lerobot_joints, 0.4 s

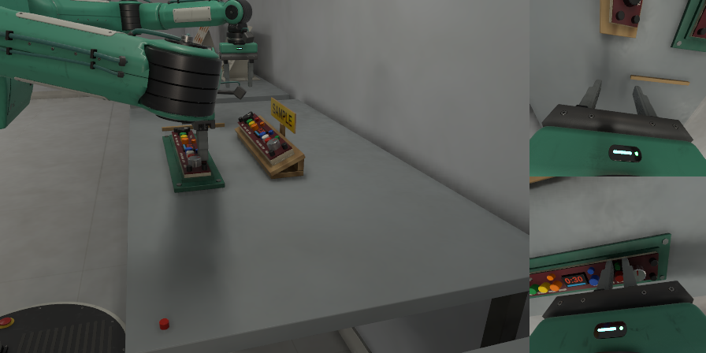R joints 79 28 -91 109 -102 87 82, 504 -56 847, 0 0 -100, -1 -100 0, 17. L joints 86 45 -83 83 86 -94 -56, 677 311 943, 0 0 -100, -100 7 0, 60. Torso joints 590. Base. Camera 374 -1029 1179, 26 89 -37, 96 -28 0
{"right_j1.pos": 78.9, "right_j2.pos": 27.7, "right_j3.pos": -91.2, "right_j4.pos": 108.9, "right_j5.pos": -101.6, "right_j6.pos": 87.3, "right_j7.pos": 82.0, "right_grip.pos": 15, "left_j1.pos": 86.1, "left_j2.pos": 44.9, "left_j3.pos": -83.1, "left_j4.pos": 82.7, "left_j5.pos": 86.2, "left_j6.pos": -93.6, "left_j7.pos": -56.2, "left_grip.pos": 54, "t1.pos": 590.5, "forward.pos": 0.0, "left.pos": 0.0, "turn_left.pos": 0.0}

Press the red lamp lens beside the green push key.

{"right_j1.pos": 81.2, "right_j2.pos": 33.1, "right_j3.pos": -90.1, "right_j4.pos": 113.6, "right_j5.pos": -99.0, "right_j6.pos": 88.6, "right_j7.pos": 81.0, "right_grip.pos": 27, "left_j1.pos": 86.0, "left_j2.pos": 44.9, "left_j3.pos": -83.2, "left_j4.pos": 82.8, "left_j5.pos": 86.2, "left_j6.pos": -93.5, "left_j7.pos": -56.2, "left_grip.pos": 54, "t1.pos": 592.1, "forward.pos": 0.0, "left.pos": 0.0, "turn_left.pos": 0.0}
